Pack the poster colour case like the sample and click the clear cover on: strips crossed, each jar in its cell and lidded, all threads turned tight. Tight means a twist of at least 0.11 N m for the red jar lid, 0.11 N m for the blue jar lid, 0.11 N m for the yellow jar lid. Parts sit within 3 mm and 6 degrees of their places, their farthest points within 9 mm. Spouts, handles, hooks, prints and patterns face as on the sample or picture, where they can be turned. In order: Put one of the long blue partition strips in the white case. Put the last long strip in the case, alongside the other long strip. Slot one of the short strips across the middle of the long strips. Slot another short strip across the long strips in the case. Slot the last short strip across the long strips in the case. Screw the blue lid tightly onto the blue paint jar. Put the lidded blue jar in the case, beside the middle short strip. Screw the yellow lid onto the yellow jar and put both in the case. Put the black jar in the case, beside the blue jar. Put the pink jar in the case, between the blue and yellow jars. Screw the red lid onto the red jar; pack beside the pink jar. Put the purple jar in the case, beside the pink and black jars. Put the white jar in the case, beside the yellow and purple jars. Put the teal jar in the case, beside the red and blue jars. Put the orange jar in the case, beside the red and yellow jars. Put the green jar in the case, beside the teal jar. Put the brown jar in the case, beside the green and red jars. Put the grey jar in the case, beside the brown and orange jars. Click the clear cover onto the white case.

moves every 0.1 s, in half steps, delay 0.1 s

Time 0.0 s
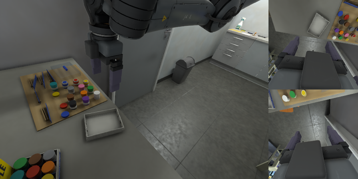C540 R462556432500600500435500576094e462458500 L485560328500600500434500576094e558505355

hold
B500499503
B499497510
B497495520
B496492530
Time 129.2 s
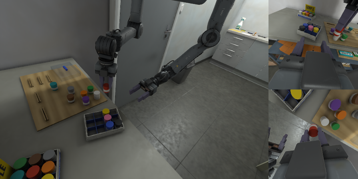C540 R478606377499600500400499501032e507553463 L515613371427521435434500575060e614543434

R561500470500396500500
R561498470501394498500
R561498470501394498500
R562498472498396499500
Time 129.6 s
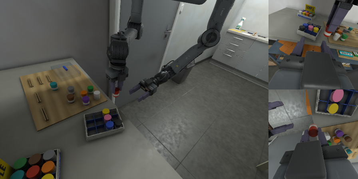C540 R492606371499600500430500429032e508553458 L515613371427521435434500575060e614543434

R561498480500396500500
R559498495500394500500e522498475
R558500507500394500500e527498488
R553500523501398498500e529498504
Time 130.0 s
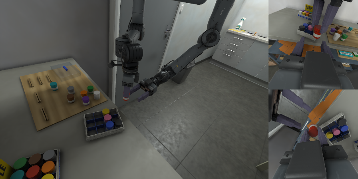C540 R505606367499600500504500400032e511552452 L515613371427521435434500575060e614543434

R548500536501404498500e530496515
R537500531500424500500e524496515
R524500521500450500500
R511500509500476500500
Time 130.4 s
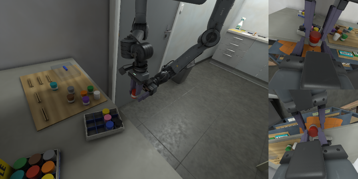C540 R516606373500600499567500426032e516552454 L515613371427521435434500575060e614543434

hold
hold
hold
hold
L500500500500500500466
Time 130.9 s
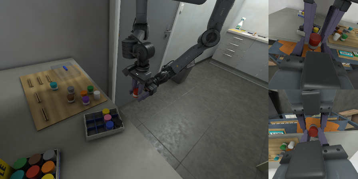C540 R517606374500600499575500434032e517552455 L515613371427521435434500575060e614543434

hold
hold
hold
hold
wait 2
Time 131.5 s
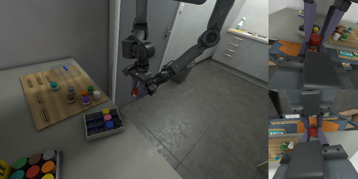C540 R517606374500600499575500434032e517552455 L515613371427521435434500575031e614543434

hold
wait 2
R500500500502524501500
R500500500502550501500
R500500500500576500500
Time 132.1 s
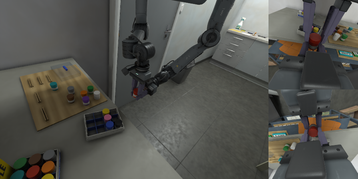C540 R517606374500600500566500425032e517552455 L515613371426521436434500575031e614543434

R500500500500596500500
R500500500500604500500
R500500500500604500500
R500500500500604500500
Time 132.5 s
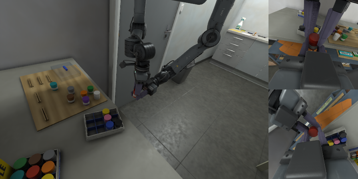C540 R517606374500600500500500400032e513552459 L515613371426521436434500575031e614543434

R500500500500604500500
R500500500500606500500
R500500500500606500500
R499500502501606498500
